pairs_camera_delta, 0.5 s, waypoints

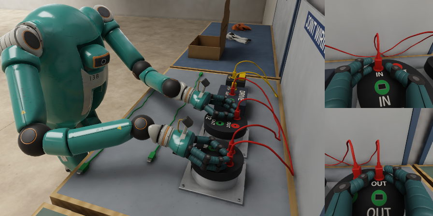R 161 129 661, 93 32 -19, -32 45 -84, 21, tips 0 -18 143, 12 19 147, -12 21 147. L 238 14 862, 87 38 -31, -47 47 -75, 28, tips 0 23 145, 12 -22 147, -12 -23 147. Base. Camera 539, -1 -87 -49

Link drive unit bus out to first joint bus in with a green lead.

R: position x=-68 y=-23 z=+13 rotation rx=+5.2 ry=-10.1 rz=+14.5 grip=+4 thumb thumb_x=+0 thumb_y=-4 thumb_z=+2 index index_x=+0 index_y=+2 index_z=+0 middle middle_x=+0 middle_y=+1 middle_z=+0 | L: position x=-97 y=-57 z=+49 rotation rx=+0.2 ry=+1.3 rz=+1.4 grip=-1 thumb thumb_x=+0 thumb_y=+0 thumb_z=+0 index index_x=+0 index_y=+0 index_z=+0 middle middle_x=+0 middle_y=+0 middle_z=+0 | base forward=+0 left=+0 turn_left=+0.0
